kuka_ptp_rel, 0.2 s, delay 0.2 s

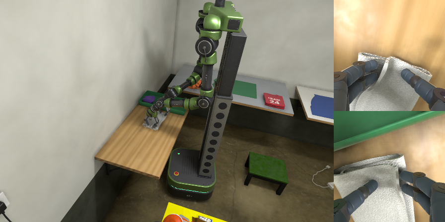R joints -48 -11 86 -41 -67 -96, 339 -35 837, 0 -1 -100, -92 38 0, 36, tips 0 -27 146, 12 26 147, -12 26 147. L joints -15 -14 89 -14 -37 -159, 410 149 838, 0 1 -100, 100 -4 0, 37, tips 0 27 146, 12 -26 147, -12 -26 147. Torso joints 815. Base. Camera 178 1522 1959, 7 -82 -57, -99 -13 7

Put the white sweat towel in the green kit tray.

R: PTP_REL {A1 2.57, A2 -3.81, A3 6.21, A4 0.59, A5 -1.71, A6 -0.52}
R: GRIP(36.6)
L: PTP_REL {A1 -1.17, A2 -2.19, A3 3.39, A4 -3.96, A5 -2.75, A6 7.53}
L: GRIP(43.7)
